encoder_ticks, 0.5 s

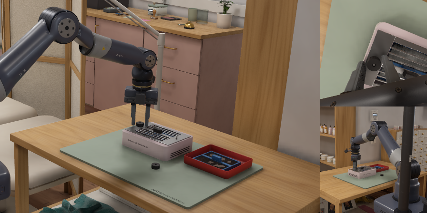R joints 4 59 48 0 73 -49, 669 -43 79, 0 0 -100, 71 -71 0, 34. Torso joints 521. Camera -476 -1352 688, 65 69 -30, 74 -67 6
2096,2718,2595,2051,2877,1487,34,521

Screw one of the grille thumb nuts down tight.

2096,2718,2596,2049,2874,757,34,521
